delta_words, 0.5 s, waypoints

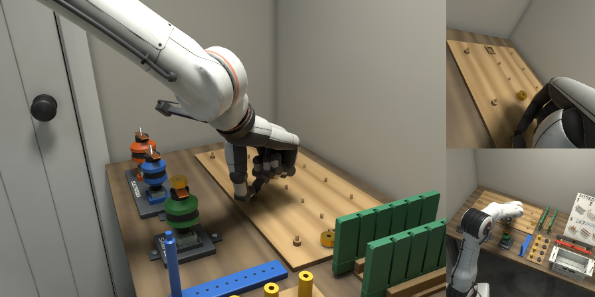R 46 353 623, 3 100 4, 59 -5 80, 0, tips 24 50 154, 26 79 158, 9 64 91, -14 60 82, -31 59 74. Camera 1228, -2 38 93, 100 5 0

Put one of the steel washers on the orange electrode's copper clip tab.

R left 48 up 53 away 25 cw 5 close 1t501503499i501495497m500500500r500500500l501500500
